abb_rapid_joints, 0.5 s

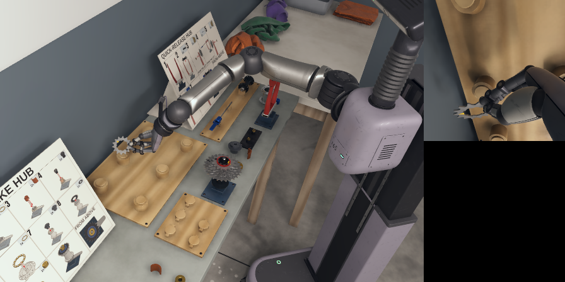R joints 93 50 67 80 -116 -45 -124, 666 -289 902, 94 -17 -28, -27 5 -96, 0, tips 9 37 103, 20 40 105, 5 49 104, -8 36 47. Torso joints 768. Base. Camera 790 721 1816, -27 -70 -66, -96 28 10
MoveAbsJ [93.0,49.8,67.4,79.5,-116.2,-44.8,-123.6], vmax, fine, tool0;
g_MoveTo 0.0;
Set_thumb [9.2,36.7,102.9];
Set_index [19.9,39.7,104.7];
Set_middle [5.3,49.1,103.7];
Set_ring [-8.4,35.9,46.7];
Set_torso [768.4];
Set_base [0.0,0.0,0.0];

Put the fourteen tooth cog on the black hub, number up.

MoveAbsJ [94.5,51.3,69.3,81.4,-116.1,-47.4,-124.6], vmax, fine, tool0;
Set_thumb [19.2,63.7,87.8];
Set_index [14.1,24.3,96.0];
Set_middle [4.4,39.0,98.7];
Set_ring [-8.4,35.9,46.6];
Set_base [0.1,0.1,0.0];
